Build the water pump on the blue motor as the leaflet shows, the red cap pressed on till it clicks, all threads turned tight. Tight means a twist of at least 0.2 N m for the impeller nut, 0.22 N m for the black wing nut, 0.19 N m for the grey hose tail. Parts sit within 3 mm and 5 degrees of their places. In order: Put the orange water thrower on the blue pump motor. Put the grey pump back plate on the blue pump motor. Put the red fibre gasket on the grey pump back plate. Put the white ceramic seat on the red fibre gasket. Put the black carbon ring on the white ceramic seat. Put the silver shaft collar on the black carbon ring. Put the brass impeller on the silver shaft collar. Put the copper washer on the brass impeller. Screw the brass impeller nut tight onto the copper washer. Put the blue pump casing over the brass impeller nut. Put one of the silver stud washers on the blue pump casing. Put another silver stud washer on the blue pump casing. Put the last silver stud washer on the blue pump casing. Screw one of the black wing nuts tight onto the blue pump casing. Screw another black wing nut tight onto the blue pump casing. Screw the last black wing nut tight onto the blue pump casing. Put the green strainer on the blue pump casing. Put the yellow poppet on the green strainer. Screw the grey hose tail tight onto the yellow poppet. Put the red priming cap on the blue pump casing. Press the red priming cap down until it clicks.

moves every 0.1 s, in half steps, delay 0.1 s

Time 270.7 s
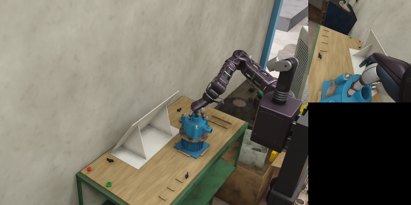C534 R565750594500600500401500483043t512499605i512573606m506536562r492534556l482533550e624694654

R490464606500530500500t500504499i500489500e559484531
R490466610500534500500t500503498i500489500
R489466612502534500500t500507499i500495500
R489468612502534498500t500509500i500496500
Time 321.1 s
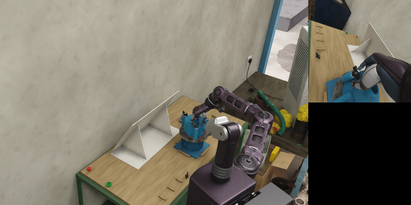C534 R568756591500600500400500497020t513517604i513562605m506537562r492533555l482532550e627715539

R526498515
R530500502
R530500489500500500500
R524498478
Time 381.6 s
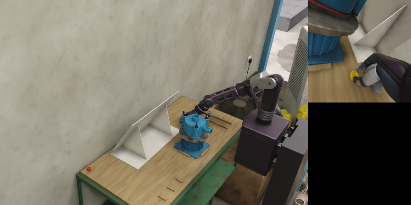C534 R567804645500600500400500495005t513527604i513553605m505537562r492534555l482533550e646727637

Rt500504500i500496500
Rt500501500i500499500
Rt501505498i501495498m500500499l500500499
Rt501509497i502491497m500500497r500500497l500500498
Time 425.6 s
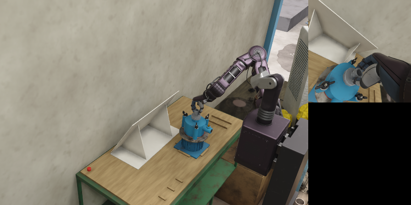C534 R568748606501600499429501571018t513524604i520556606m505552604r492534548l482534543e634674621

R497500495502384500500
R499498494500390500500
R499498496500396502500m500501501r500500502l501500501e536554517
R496498497500396502500t501500500m500502501r500500503l500500503e512576525
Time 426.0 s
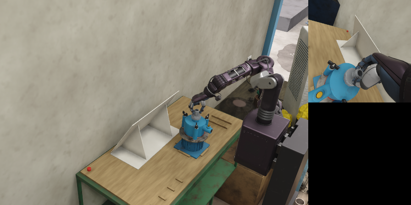C534 R567748606501600500400501500022t512521604i520557606m505555604r492534548l482534543e650691631

R498500500500394500500r500500503
R500502498500388500500r500500503l500500502
R499500496500382502500
R499500494500380502500t500505500i500495500m501495500r500500504l501499504
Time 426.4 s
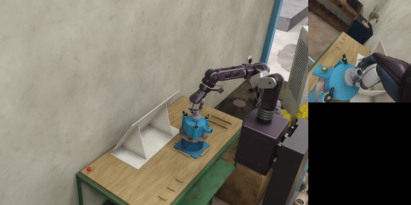C534 R567748607501600500426501433023t513521604i520557606m505557605r492534552l482534546e649703635

R499498494500378500500e409504497
R499498496500412500500e433476489
R499498496500498500500t500505499i500497499m500499499
R503500496502576500500t500512497i499494498m499497498r500500498l500500498e563478500
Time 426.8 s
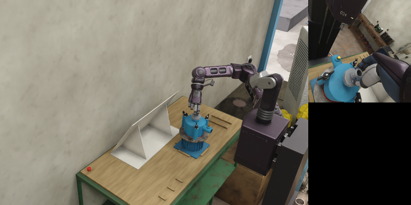C534 R567748606500600500484500401018t513523605i520554606m506553605r492534555l482533550e633704635

R504500499502614500500t500510497i499495498
R502498498502620500500t503510497r500500497l501500498
R501498496500612500500t505510497i499494498m500495498l501500498e561468487
R501498496500604502500t505512497i499492498m500494498r500500498
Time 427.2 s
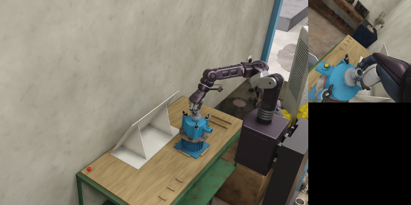C534 R567748607501600501421501438016t510525604i520554605m505554605r492534553l483533548e646700634

R501498496500598502500t505514496i499492497m500494497r500500498l500500498
R501498496502598500500t506514495i498491497m500494497r500500498l500500498e503480493
R501498496502602500500r500500498e482496501
R499498496502610500500r500500498l500501498
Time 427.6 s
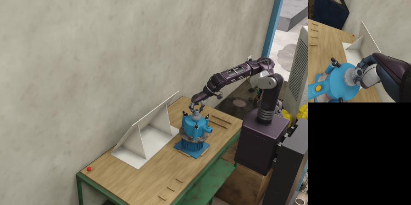C534 R567749607501600500400501501015t511525604i520554605m505553604r492534550l483533545e652693632

R499498496502620502500e426454484
R499498496502620500500e402416457
R499498496502620500500m500495498r500501499l500501499e388386424
R499498496504622499500e382374392
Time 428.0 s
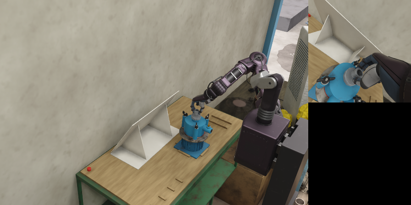C534 R568749606501600498431502573015t512525604i520554605m505552604r492534549l482534544e639685629

R498496498504602501500e404400392
R498496500504560501500
Rr499501499l500501500
hold
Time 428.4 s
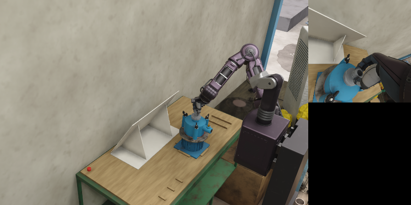C534 R568749606500600500482500598016t511525603i520554605m505553604r492535548l482535543e621667611

hold
R498498498502496498500t505512497i499494498m500496499
R498498500502488500500t502505499i500498499m500499499
R498498500500456500500t500499500i500501500m500501500
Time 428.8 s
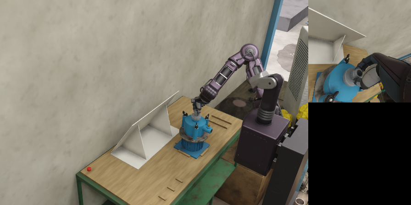C534 R568749606500600500480500598016t511524604i520553605m505552604r491535547l482535543e621667611

R498498498498420500500t500497500i500503500m500503500
R499498496500396500500t500496500i500505500m500505500e597564577
R499500496500388500500t501485500i500516500m500516501r500500501l500498502e609606594
R498500498500386500500t501483500i500518500m500520501r500499505l500499502e607620581
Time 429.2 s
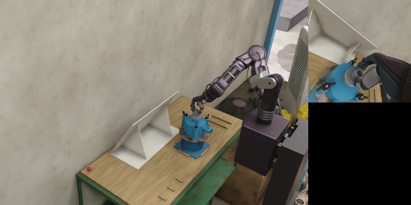C534 R567748606500600500431500573025t511520604i520558605m505557604r491535547l482535543e632672620

R498500500500388500500t501487500m500515501r500500504l500498504
R497498495500392502500t501494500r500499503l500499502
R497498493500400502500i500502500r500500502e541530510
R499500496500404500500l501500501
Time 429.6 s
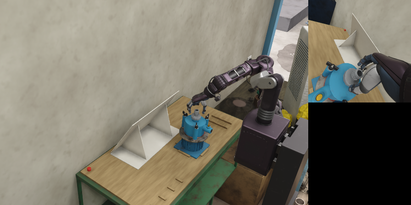C534 R567748606500600500400500506057t512505604i520574605m505575605r491534552l481533547e650691631

R498500500500406500500r500500502
R498500500500402500500l501500501
R498500498500394500500r500500502l500500501
R499500496500390500500l500500501e441530511
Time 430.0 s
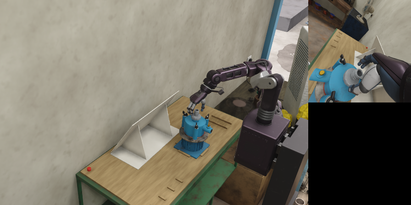C534 R567748606501600500417501444058t512504604i520575605m505575605r491534554l482533548e650697633

R499500494498386500500l500500501
R499502494498394502500r500499501l500500501e425514500
R499516494498416502500l500500501
R501528496500446500500t500506500i500494500m500495500
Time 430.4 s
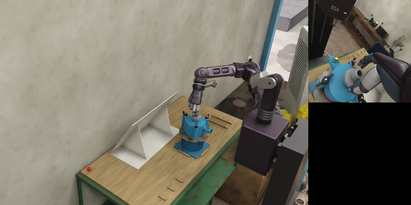C534 R567749606500600500477500403058t512504604i520575605m505575605r492534555l482533549e637702635

R502530498502472500500l501500501
R502522498502486500500t500506500i500494500m500495500
Rt500501500i500495500m500495500
Ri500495500m500495500
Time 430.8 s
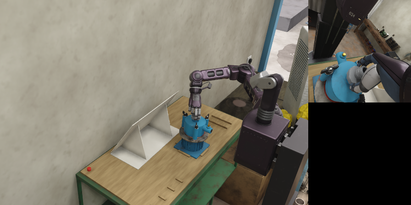C534 R567754606500600500496500400047t512509604i520569605m505569605r492533556l482533550e630705635

Ri499500500m500498500
Rt501509500i499498500m500498499r500500499
Rt501519498i499494499m500494498r500500498l500500498
Rt502526496i499489499m500490498r500500497
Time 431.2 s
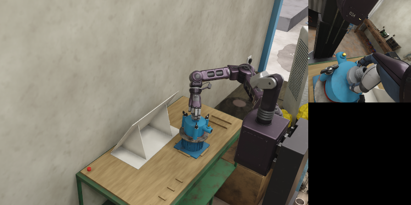C534 R567754606500600500496500400046t513509604i520568605m505567605r492533555l482533550e630705635

Rt502524496i499488499m500490498
R499502496500524500500i499487498m500489497r500500498l501500498
R499502496500554500500t501524495r500500498
R500502498500576500500t502524495r500500498l501500498e566488504
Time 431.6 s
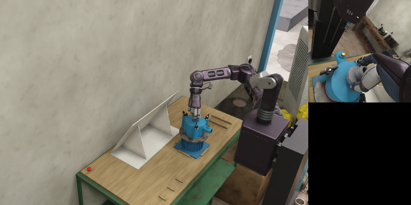C534 R567754606500600500486500401043t512510604i520566605m505566605r492533552l482533547e631705635

R498502498500584500500
R496500497500570502500t507524496r500500498l500500498
R498500498500488500500t510524496r500500498
hold
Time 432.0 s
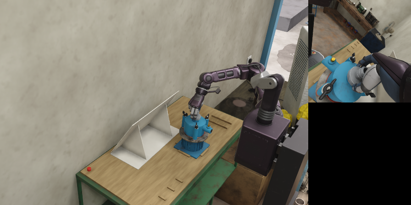C534 R568754606500600501443500418043t506511604i521565605m506567605r492533550l482533545e642703635

Rt511524496r500501498l500501499
R503500496500498500500
hold
hold
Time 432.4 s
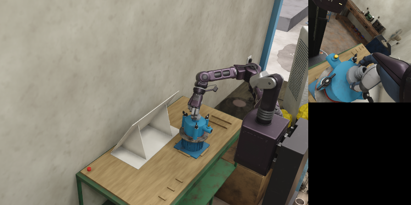C534 R567754606500600501459501409043t513510605i520566605m505566604r492534548l482534544e639704635

R501502496500508500500
R503500496500516500500t504525495m500491499r500501499l500501499e513492498
R503500496500520500500
R501502496498520500500
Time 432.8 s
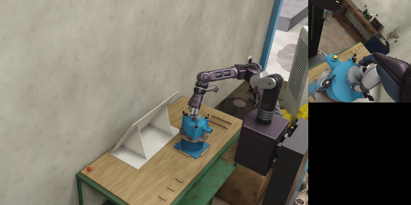C534 R567754606500600501453501412043t511511604i520566605m505566605r492534548l482535543e640704635

R500502498498522500500
R498502498500520500500t509524495m499489497r499501500
R498502498502516500500
R498502498500512500500t512524495
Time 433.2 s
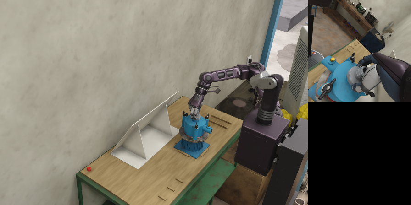C534 R567754606501600500443500418043t507511604i521566605m505567605r492535547l482535543e642703635

R498502498500510500500
R498500498500500500500t513525495
hold
hold
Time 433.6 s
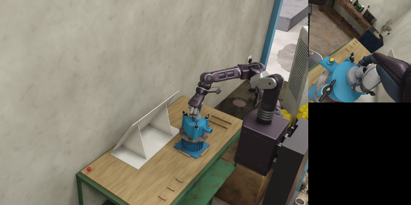C534 R567754606500600500441500419043t509511604i521566605m505566605r491535547l482535543e643703635

hold
Rt512525495m499490498
Rt512523496i497490499m499491499
Rt505510499i499495499m500496499
R500498498t499500500i501500500m501500500
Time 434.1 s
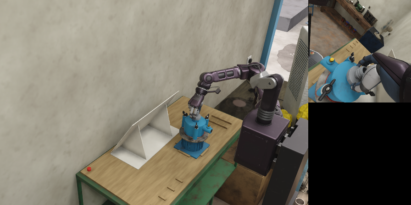C534 R567754606500600500441500419043t510510604i521566605m505566605r491536547l482535543e643703635

R500496498t500497500i500502500m500502500
R500494498t500496500i500504500m500504500
R500482498t502493500i499508500m500508500r500499502l500500501
R500464498t503503500i499499500m501500500r500498508l500498506
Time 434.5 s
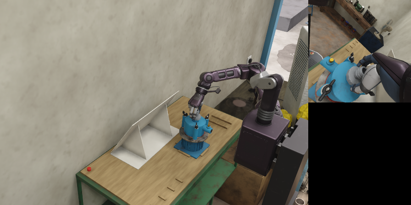C534 R567753606501600500441500419050t510507604i521570605m505570605r491535547l482535543e643703635

R501440504500508500500t503513500i499489500m500488500l501498507
R503422517500516500500t502513500m500488500
R507428530500528500500t501503500i500499500m500499500e528472491
R509450538500534500500t501508499i500496499m500497499r500500499l500500499
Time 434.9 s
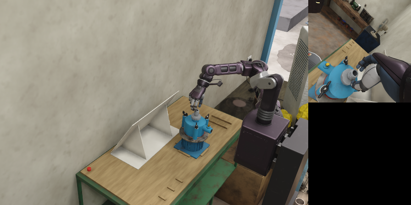C534 R568741609500600500435500424033t513516604i520562605m505562605r491533555l482533550e645700634

R508474542500540502500t500503500i500497500m500497500r501500500l500500501
R508486544500540502500t500506499i500495500m500495499l500500499
R508492544500540502500t499499500i500500501m500499500l500500501
R510494545500540500500t500499500
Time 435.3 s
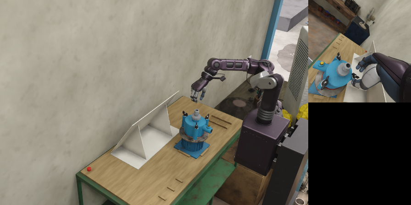C534 R569736618499600499417499444026t513520604i520559605m505559605r492533555l482533549e652697633

R510496545500540500500i500501500r499500500
R508496544502540502500e530500493
R508494544502540502500
R510494543502540502500
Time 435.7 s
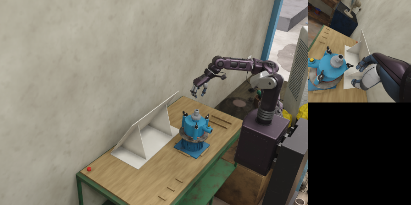C534 R571735627498600499405498469028t513519604i520560605m505560605r491533555l482533550e658698632

R510494543500540502500
R508496542500538500500
R506496542502536500500
R507496538502534500500
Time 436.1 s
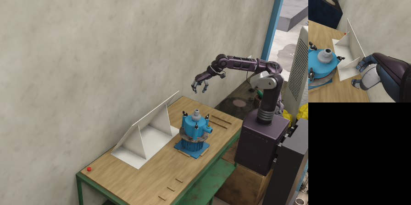C534 R573734636497600500400497497028t513519604i520560605m505560605r491533555l482533550e663699631

R507496530500528500500
R506496523500522500500
R502498513502514500500
hold
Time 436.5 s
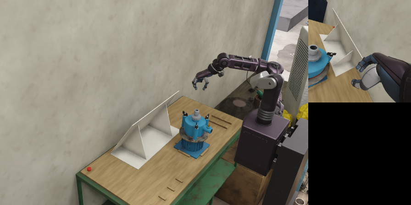C534 R575733643497600500401497515028t513519604i520560605m505560605r491533555l482533550e664699631

hold
hold
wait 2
B501506506
B502520518
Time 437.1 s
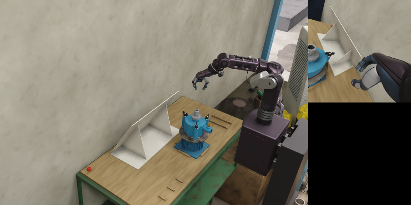C534 R574733643496600501401496516028t513519604i520560605m505560605r491533555l482533550e664699631

B502536533
R488498488500500498500 B502546542
B503546543
B503536533
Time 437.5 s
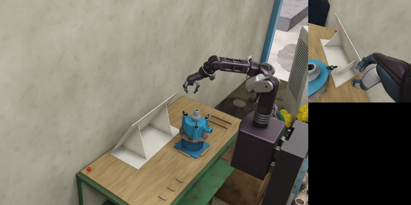C534 R557733629497600500400496508028t513519604i520560605m505560605r491533555l482533550e647698624

B501519517
B501512511
B504519520
B507534536
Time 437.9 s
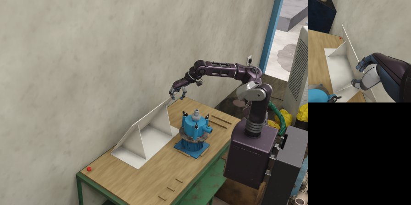C534 R542733615497600500400497502028t513519604i520560605m505560605r491533555l482533550e633699616

B508545546
B508546546
B507536535
B504520519
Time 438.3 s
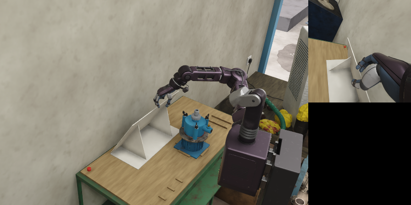C534 R518733592497600500401497490028t513519604i520560605m505560605r491533555l482533550e608698605

R515500515 B503511511
B507518520
B512533534
B515544544
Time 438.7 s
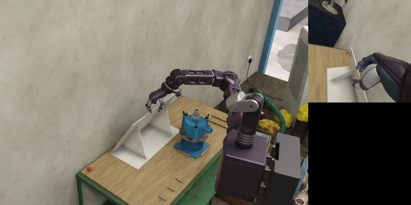C534 R511733584496600499401496485028t513519604i520560605m505560605r491533555l482533550e598699598

B514544543
B511535533
B506519518
B505511512
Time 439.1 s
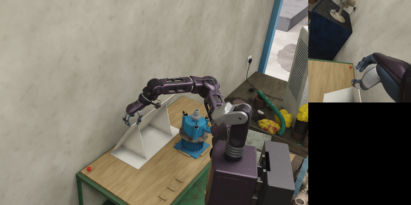C534 R485733553498600500404498473028t513519604i520560605m505560605r491533555l482533550e573699582

B510517520
B517532534
B521542544
B521543545
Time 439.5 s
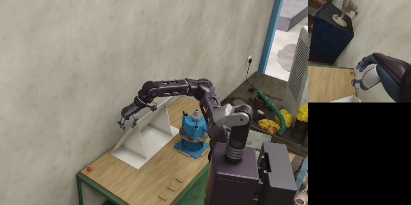C534 R478733545496600498405496468028t513519604i520560605m505560605r491533555l482533550e561699574

B517534536
B509518519
hold
hold
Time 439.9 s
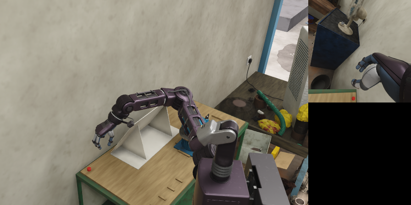C534 R458733516498600499409498458028t513519604i520560605m505560605r491533555l482533550e540699558

hold
hold
hold
hold
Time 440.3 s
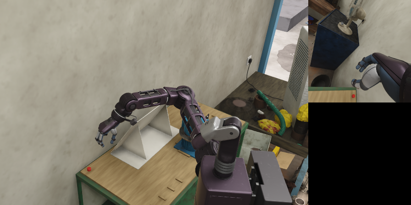C534 R460733519497600498409497459028t513519604i520560605m505560605r491533555l482533550e541699559

hold
hold
hold
hold
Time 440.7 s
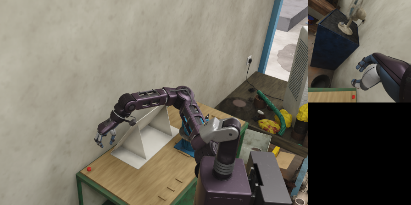C534 R460733519497600499409497458028t513519604i520560605m505560605r491533555l482533550e541699559

R493516505500508500500
R485534517500518500500
R476556532500530500500e493524505
R468568539500536500500e489528504
